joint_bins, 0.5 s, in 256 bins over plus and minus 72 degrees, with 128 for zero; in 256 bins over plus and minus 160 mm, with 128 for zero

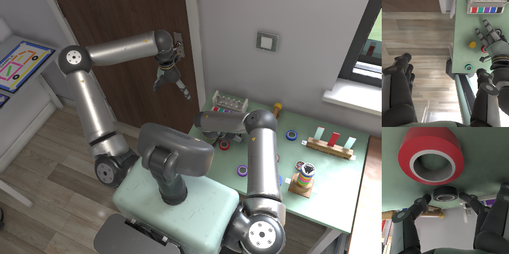R joints 96 -18 -126 79 -73 -22 121, 581 62 17, 59 -21 -78, 34 94 1, 56, tips 0 -39 145, 23 102 130, 0 36 147, -23 102 130. L joints -36 137 42 105 -75 33 -129, 507 320 272, 0 0 -100, 0 -100 0, 126, tips 0 76 145, 23 -74 147, 0 -74 147, -23 -74 147. Torso joints 658. Base. Camera -163 -256 1250, 45 35 -82, 49 -87 -10

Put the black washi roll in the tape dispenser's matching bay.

126 129 130 127 127 126 127 59 128 139 126 128 122 132 128 112 124 128 122 132 128 128 128 128 128 128 128 255 128 128 128 128 128 128 128 128 128 128 128 128 128 128 128 128
